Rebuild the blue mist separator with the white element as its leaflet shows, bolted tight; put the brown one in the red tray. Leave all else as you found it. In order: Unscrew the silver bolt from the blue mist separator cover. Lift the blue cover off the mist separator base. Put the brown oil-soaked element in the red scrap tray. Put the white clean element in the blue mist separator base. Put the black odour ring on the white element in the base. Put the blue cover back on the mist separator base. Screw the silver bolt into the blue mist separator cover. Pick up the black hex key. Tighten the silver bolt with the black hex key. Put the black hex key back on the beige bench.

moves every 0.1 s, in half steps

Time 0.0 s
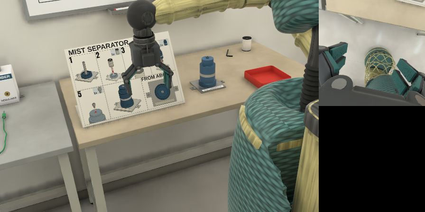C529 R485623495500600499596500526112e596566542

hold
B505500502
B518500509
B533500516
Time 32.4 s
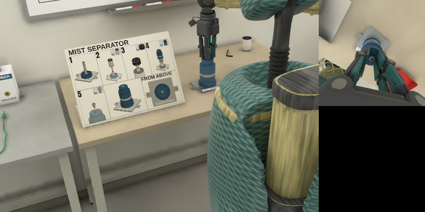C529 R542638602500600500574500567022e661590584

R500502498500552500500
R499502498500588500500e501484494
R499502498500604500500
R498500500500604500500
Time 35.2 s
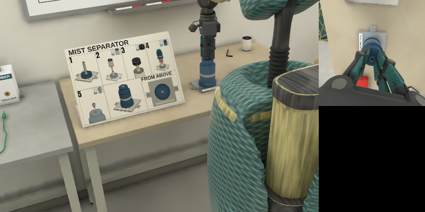C529 R542638602500600500491499600022e643536552

hold
hold
R498500500500498500478
hold
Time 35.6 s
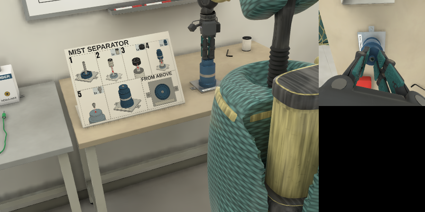C529 R542638602500600500494500600018e643537552

R500500500
hold
hold
R499500498500464500500
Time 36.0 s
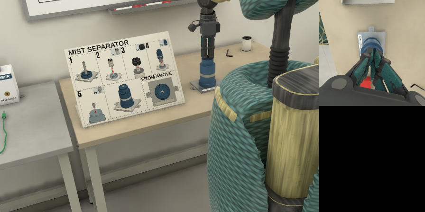C529 R542638602500600500494500600006e643537552

R499500498500416498500
R499500498500390500500
R499500498500382500500
R499500498500384500500
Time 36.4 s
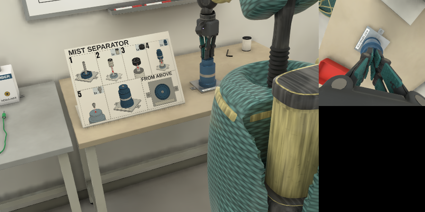C529 R542638602500600501430500571006e650546560

R499500498498384500500
R499500498498384500500
R499500498498386500500e525556535
R499500498500388500500
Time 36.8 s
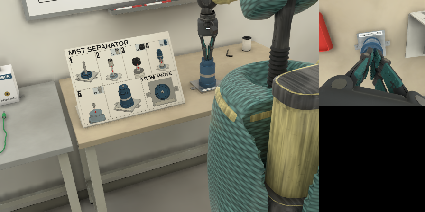C529 R542638602500600500400500495006e655557567

R499500498500390500500
R499500498498390500500
R498498500498388500500
R499498498500390500500
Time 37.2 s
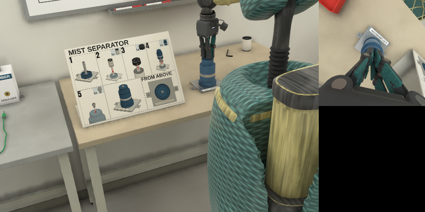C529 R542638602500600500435500424006e658566572

R499498498500388500500e511544523
R499498498500388498500
R499498498499390498500
R499498498499394498500
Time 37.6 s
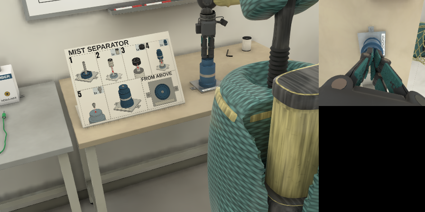C529 R542638602500600500511500401006e660574577

R499498498500396500500
R499498498500394500500
R499498498500394498500e502536517
R499498498499394498500
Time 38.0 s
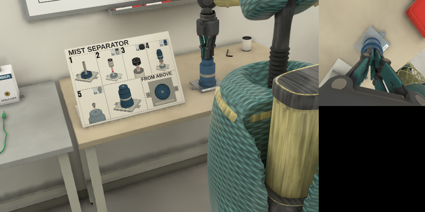C529 R542638602500600501578500437006e660580580

R499498498498394500500
R498500500500396500500
R498500500500396500500
R499500498500396498500
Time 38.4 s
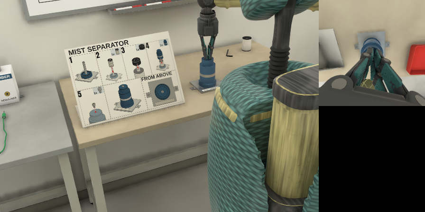C529 R542637602500600500599500510006e661586582

R499500498500396498500e499530512
R499500498500408500500
R498500500498446500500
hold
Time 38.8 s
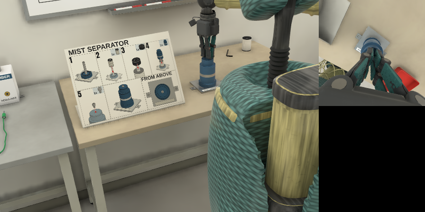C529 R542637602500600500575500566006e661591584

hold
R499500498500500500540
R499500498500500500540
R498500500500500500540
